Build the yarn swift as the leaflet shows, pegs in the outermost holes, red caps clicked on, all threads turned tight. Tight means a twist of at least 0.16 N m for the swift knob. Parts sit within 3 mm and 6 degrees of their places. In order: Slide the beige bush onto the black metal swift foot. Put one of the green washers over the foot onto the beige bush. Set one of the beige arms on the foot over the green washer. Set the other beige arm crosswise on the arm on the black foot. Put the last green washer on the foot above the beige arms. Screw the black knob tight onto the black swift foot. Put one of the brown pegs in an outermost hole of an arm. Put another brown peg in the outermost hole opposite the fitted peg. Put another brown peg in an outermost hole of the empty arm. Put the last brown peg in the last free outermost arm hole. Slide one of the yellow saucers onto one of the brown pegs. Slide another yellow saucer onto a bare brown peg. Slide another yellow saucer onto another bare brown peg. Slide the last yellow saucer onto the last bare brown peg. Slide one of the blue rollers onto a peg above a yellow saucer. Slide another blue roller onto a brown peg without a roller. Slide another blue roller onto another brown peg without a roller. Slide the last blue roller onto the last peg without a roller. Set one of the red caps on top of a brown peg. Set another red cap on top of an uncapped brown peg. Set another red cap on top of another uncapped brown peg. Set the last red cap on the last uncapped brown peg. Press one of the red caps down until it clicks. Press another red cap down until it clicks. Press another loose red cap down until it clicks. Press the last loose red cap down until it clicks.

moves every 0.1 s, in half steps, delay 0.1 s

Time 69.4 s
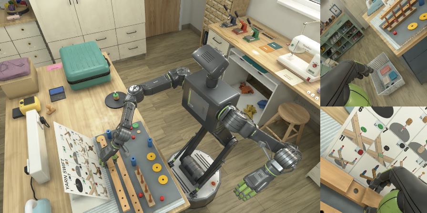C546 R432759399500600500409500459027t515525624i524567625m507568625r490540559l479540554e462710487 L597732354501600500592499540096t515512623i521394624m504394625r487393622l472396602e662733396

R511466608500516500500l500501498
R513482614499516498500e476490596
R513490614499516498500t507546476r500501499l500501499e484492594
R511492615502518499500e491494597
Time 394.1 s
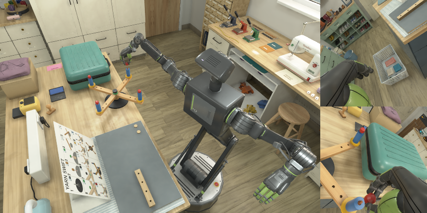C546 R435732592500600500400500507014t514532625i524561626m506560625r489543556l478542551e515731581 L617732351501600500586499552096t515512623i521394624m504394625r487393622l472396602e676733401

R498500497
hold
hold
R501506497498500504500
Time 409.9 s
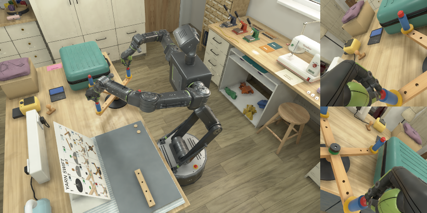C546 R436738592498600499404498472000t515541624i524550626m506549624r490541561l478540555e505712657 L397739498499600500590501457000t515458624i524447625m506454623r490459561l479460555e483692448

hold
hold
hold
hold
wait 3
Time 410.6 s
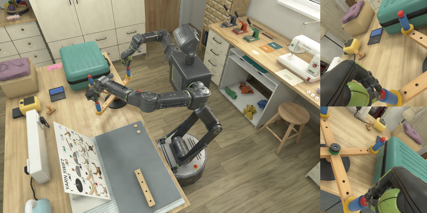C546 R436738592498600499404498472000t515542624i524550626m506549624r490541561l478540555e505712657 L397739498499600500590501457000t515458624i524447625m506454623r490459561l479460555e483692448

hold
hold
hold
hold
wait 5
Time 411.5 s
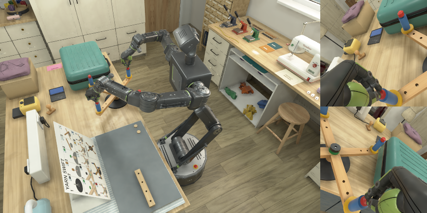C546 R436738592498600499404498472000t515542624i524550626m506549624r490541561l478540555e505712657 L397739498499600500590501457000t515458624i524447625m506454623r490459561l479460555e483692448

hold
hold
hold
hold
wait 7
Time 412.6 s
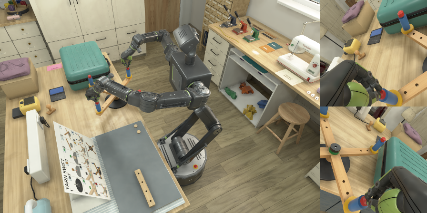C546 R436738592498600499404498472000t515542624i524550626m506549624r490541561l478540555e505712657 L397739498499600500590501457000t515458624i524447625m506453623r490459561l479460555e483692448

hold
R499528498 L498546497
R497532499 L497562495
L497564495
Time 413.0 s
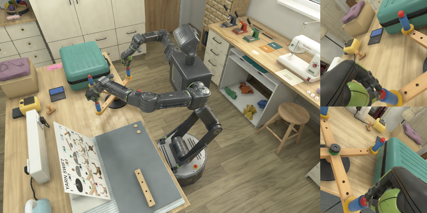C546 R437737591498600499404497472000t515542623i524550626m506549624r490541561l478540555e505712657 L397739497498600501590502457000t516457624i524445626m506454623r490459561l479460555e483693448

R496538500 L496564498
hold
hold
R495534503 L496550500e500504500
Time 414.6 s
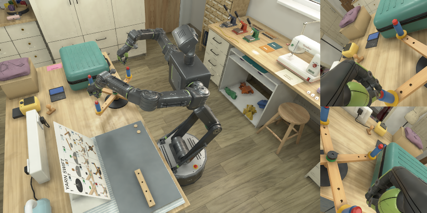C546 R429729589500600500406500467000t515544624i524551625m506549625r490542559l479540553e497708655 L403731500501600500587499451000t517455624i524447625m506452624r490458559l479460553e485687445

R407498458498480501500t501508497i498494498m500496498r500501497l500501498 L597492537500528500500t500489495i498507497r499499498l500499498e527482460
R404500457499480503500t500501500i499498499m501499500 L603496538500528500500t499497499i500503499m500501500r499499498l500499498e525488464
R404500457499480503500r500500501l501500500e429462452 L603496538502528499500t498499499i500502499m500499500r500500499l500500499e522490470
R405500459501480502500t500501499i500498499m500499500r500499502l501499502 L603498538501528497500t499499499m499499500r500501501l501501502
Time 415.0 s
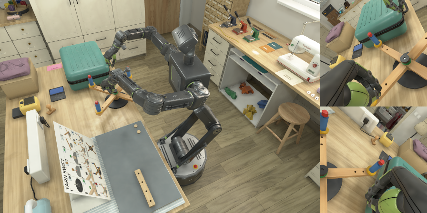C546 R405729579501600500413501451000t515542624i524551625m506550625r490543557l478542551e478697645 L427729510500600500574500432000t517456624i524446625m506452624r490457557l478458551e493683434

R405500459499480503500m499499500r500499503l500499503 L601498539501528497500t499499499r500501502
R406502456498478501500l500499502 L601496539500528500500i499502500r500501503l501501503
R404500457499480503500 L600498538500528500500e510494489
R411500461499482503500m500500499r500500501 L593498535502528499500e507492496
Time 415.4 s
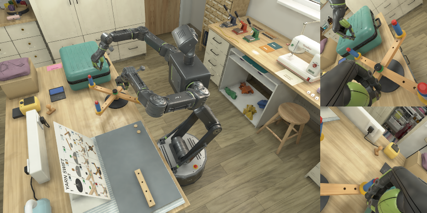C546 R384729569501600500421501438000t515542623i524550625m505549625r490542560l479540554e462693630 L448729518500600499558500419000t517456623i524446626m505452624r490458560l479460554e496681430

R420500464499482503500l500500501 L585498533502524499500
R438500472501486502500 L567498525500518500500i500502499
R458498481501490502500t500503500m501499500 L548496518499512498500
R480498491 L526498508501508497500
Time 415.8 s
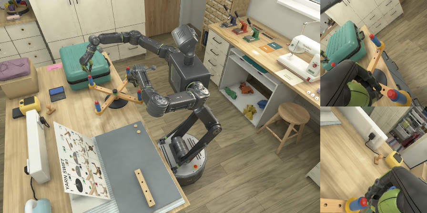C546 R370729563501600500428501431000t515542623i524550625m506550624r490542560l478540555e453693617 L461729523500600500546500411000t517456623i524446625m505452624r490458560l479460554e497680430

L511498503
Li499502499
R504496500 L502498499
hold
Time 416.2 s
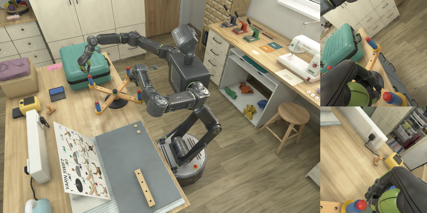C546 R368730563500600500429500430000t516542624i524551625m507550625r490542560l478540555e451693614 L463729524501600500544500410000t517456623i524446625m505452624r490458560l479460554e497680430

hold
hold
R505496497m499499499 L503500498
R505496497 L503500498
hold
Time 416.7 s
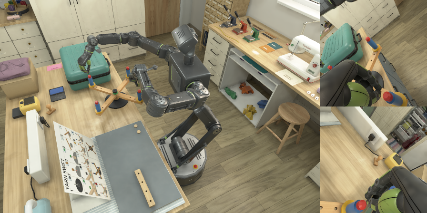C546 R368729563500600500429500430000t516542624i524551625m506550625r490542560l478540555e451693614 L463729524501600500544499410000t517456623i524446625m505452624r490458560l479460554e497680430

Rt500502499
hold
R503502501 L502506499
R504512507 L502518499
R504518507 L503526501
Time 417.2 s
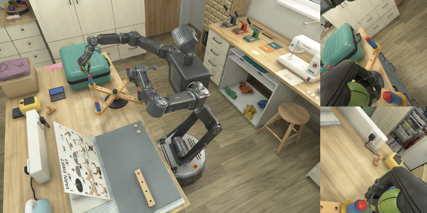C546 R368730563500600500429500430000t515542624i524551625m506550625r490542560l478540555e451694614 L463730524501600500544500410000t517456623i524446625m505452624r490458560l479460554e496681430

R504518502 L503526501t499497500
R504516500 L504522500
R504512500e500502500 L503518498m501500500
R504510500e499500498 L503514498t499498499
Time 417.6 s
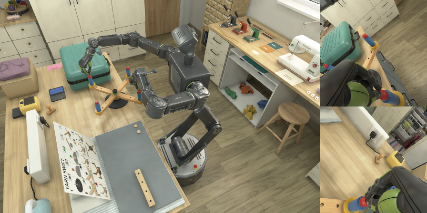C546 R369735564500600500429500430000t515542624i524551625m506550625r490542560l478540555e452696615 L463736525501600500544499410000t517456624i524446625m506451624r490458560l479460554e495684430

R503508498 L503512498
R503512498 L502512499m499500501
R503514498 L502512499t499499499m499502500
R503518501t500505499i498495499m500498500 L503516498t499496498i499504499m499503500r500500501l500500501e498500501
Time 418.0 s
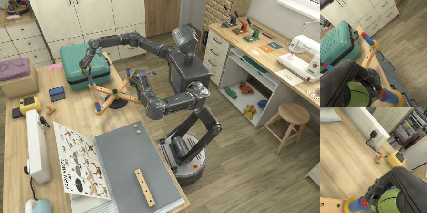C546 R369736564499600500429499430000t515542624i524551625m506549624r490542560l478540555e452696616 L463738525501600500544500410000t517456623i524446625m505452624r490458560l479460554e495685430

R503526501t500506498 L501520497t499495499e498502501
R501532502 L499524498t499495499m501502500e497506502
R501534502 L498526497e496512500
R499536503 L500528496e496512500
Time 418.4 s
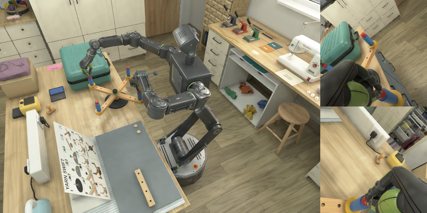C546 R369737564498600499429498430000t514541624i524550626m505546623r490542560l478540555e452697616 L464739525500600501544501410000t517455624i524445626m506454624r490458561l478460555e495685430

R498538504 Le496512500
R498540504 L498530497
L495530496
hold
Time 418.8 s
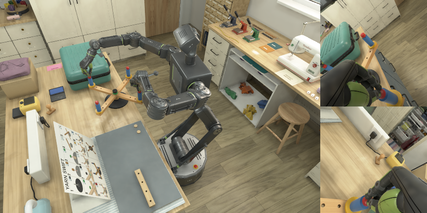C546 R369737563498600499428498430000t514541624i524550626m505546622r490542560l478540555e452697616 L464739525500600502544502410000t517455624i524445626m506454624r490458561l478460555e495685430

hold
hold
hold
hold
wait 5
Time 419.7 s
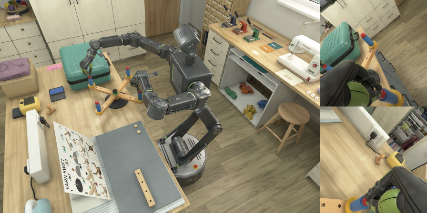C546 R369737563498600499428498430000t514541624i524550626m505546622r490542560l478540555e452697616 L464739525500600502544502410000t517455624i524445626m506454624r490458561l478460555e495685430

hold
hold
hold
hold
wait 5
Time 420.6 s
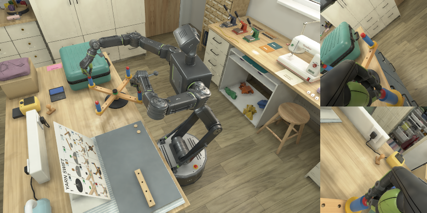C546 R369737563498600499429498430000t515542624i524550626m505546622r490542560l478540555e452697616 L464739525500600502544502410000t517455624i524445626m506454624r490458561l478460555e495685430

hold
hold
R497544507 L495532496
R497548507 L495536496
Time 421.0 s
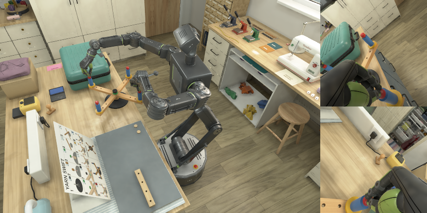C546 R369737563498600499429498430000t515542624i524550626m505546622r490542560l478540555e452697616 L464739525500600502544502410000t517455624i524445626m506454624r490458561l478460555e495685430

R497552507 L495538496
R497554507 L495540496
hold
hold
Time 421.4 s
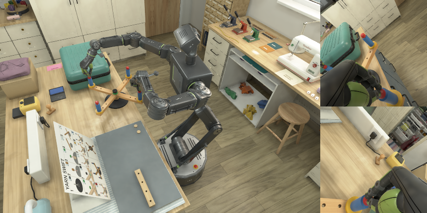C546 R370737563497600498428497430000t515543623i524551626m505546622r490542560l478540555e452697616 L464739525499600502544502410000t517455624i524445626m506454624r490458561l478460555e495685430

R495556508 L494542494
R495560508 L494544494
R496562509 L494546494
R496562509 L494548494
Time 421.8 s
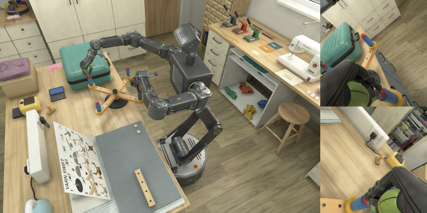C546 R370737563497600498428497430000t515543623i524551626m505546622r490542560l478540555e452697615 L464739525499600502544503410000t517455624i524445626m506454624r490458561l478460555e495686430

hold
R494564509
hold
hold
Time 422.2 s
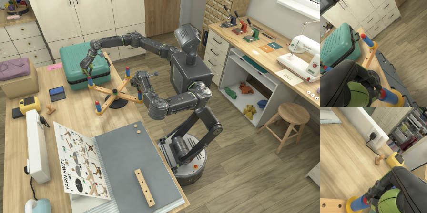C546 R370737563497600498428496430000t515544623i524552626m505546622r490542560l478540555e452698615 L464739525499600503544503410000t517455624i524445626m506454624r490458561l478460555e495686430

hold
hold
R496552509 L494540494
R496542509 L494530494
R495528508 L494518494
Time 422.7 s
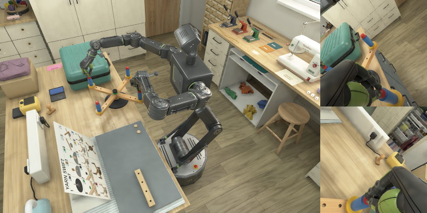C546 R369737563498600499428498430000t516544623i524552626m505546622r490542560l478540555e452697615 L464739525500600502544502410000t517455624i524445626m506454624r490458561l478460555e495686430

R497512507 L497508495
R500498507 L499498498
R502488503 L502490499
R504482500t500506498 L503488498
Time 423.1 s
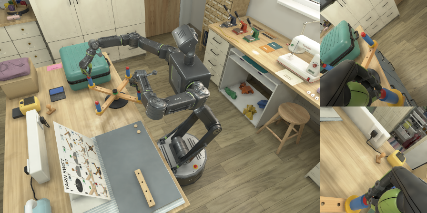C546 R368737564500600500429500430000t516543623i524551626m505547624r490542560l478540555e452697615 L463738524502600500544499410000t517456624i524446626m506454625r490458561l478460555e495685430

R508478498t500507498m500499500r500500499l501500499 L508484498m500499499
R507472500t500508497i498494497m500498499r500500498 L508476498t499494498i499505499m500500499r500500499l500500499
R504468500t500509497l500501498 L506470499t499492497i499506498m499501498
R503468498t500510496i498493497m500498498r499501498 L502470499t499491496m499502498r500500498l500500498
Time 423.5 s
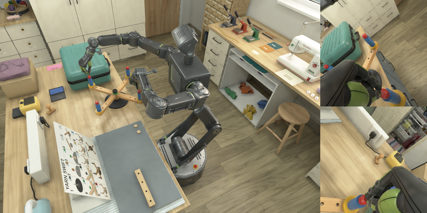C546 R369732564500600500429500430000t516544623i524551626m506547624r490542559l479540554e452695615 L463734524501600500544500410000t517455624i524446626m506453624r490458561l478460555e495683430

R503472498t500511496i498492497m500497498r499501498l500501498 L502474499t499490496i499507497m500503498r500500498l501499498
R503482498r500501498 L502484499t500489495i498507497m500503498r500499497
Rt500507498i498493498m500499500r500501498l500501498 Lt499492497i498506498m500502499l500499498
R503498498t499500500i499497499m500502501 L504498500t498499500i499502499m500499501r500499498
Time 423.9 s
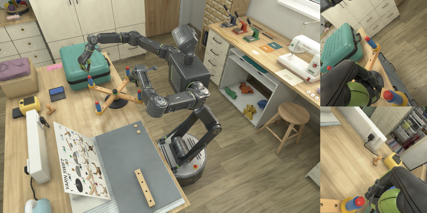C546 R369728564500600500429500430000t516545623i525552626m506547623r490543557l478542551e452693614 L463730524501600500544499410000t517454623i524446626m506453623r490458557l479459552e496681430

Rt499499500i499497499r500499501l501499501 Lt498500500m500498501r499500500l500501500
Rt499499499i499498499m500502501r500498503l501498503 Lr500501502l501501502
Rt499501499r500498504l501498504
R503494498r500500502l500500502 L502496496
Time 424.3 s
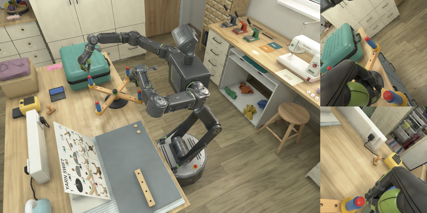C546 R369728564500600500429500430000t516542623i524550625m506548624r490541559l479540554e452693614 L463730525501600500544499410000t517455624i524446626m506452624r490458559l479460553e496681430

R513470499t499496500i501507501m500508502r500500502l500500502e504484500 L502474487501494502500t498506500i500496500m500492502r500500502l500500502e511484495
R526442501t499482501i503520502m500522503r500499504e512472509 L499452475501488502500t498520501i502485501m500479503l500501504e523472488
R556434504t499473501i502527502m500525502r500499505l500500502e524472532 L498454450500480500500t498530501i501480501m500470502r500503504
R581442507500502500500t500476500i500520499m500523500r500499505l500500502e538480554 L496470428500472500500t499525500i500480500m500477500r500502504l500500503
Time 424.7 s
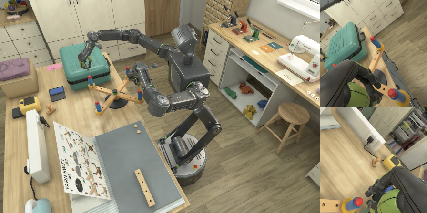C546 R374719565500600500429500430025t515527625i526566628m506567626r490540563l478540556e455688618 L462722519501600500552500415025t515472625i525433626m506432627r490459561l479461557e501677426

R597450509i499514498r500500502e544488562 L497484418500466500500l500500502
R598454508i499507498r500500501l500500502e547492558 L497488418500466500500i499494499m500496499r500500502l500500502
R598456508499502498500t500499500 L501490417498466501500t500501500m500500499r500500502
R597456509 L506492417498466501500
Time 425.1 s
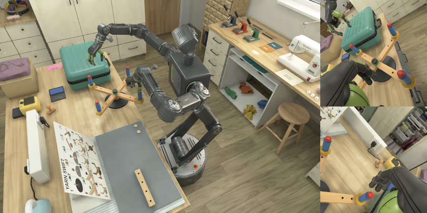C546 R395709567500600500427500431052t515513624i524580625m506580626r490540566l478540558e466686632 L461719501500600500572500431051t515486624i524421625m506420625r490461565l478460559e514676416

R591456508i499500500m501500500l501499501 L514492419500466500500r500499501
R584460508 L520490418500466500500e566504462
R569468505500502500500t500501500 L527490418498466501500e571502466
R549478503 L533488419498466501500e572508468
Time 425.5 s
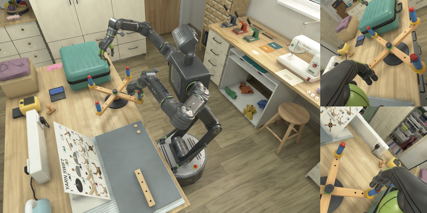C546 R412702569500600500427500432051t515514624i524580625m507580626r490540566l479539559e472687638 L464718485500600501586500449050t515486624i524420625m506421625r490460566l478460559e524677409

R526488501 L537490419500466500500e573516470
L540490420500466500500
L541490424500468500500
L541490433497472499500
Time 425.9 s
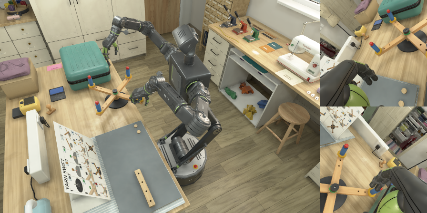C546 R416700569500600500427500432051t515514624i524580625m507580626r490540566l479539559e474687640 L473716466499600501597501476050t515486624i524420625m506421625r490460566l478460559e545682401

L534492449497478499500
L524494467500486500500
L513496483500492500500
L506498494
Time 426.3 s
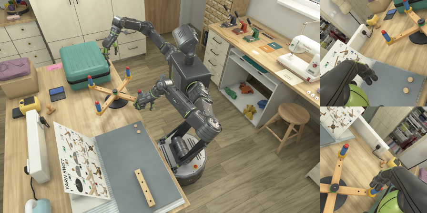C546 R416700569500600500427500432051t515514624i524580625m507580626r490540566l479539559e474687640 L479715457499600500599501488050t515486624i524420625m506421625r490460566l478460559e553686399

hold
R503498501
L503498501
hold
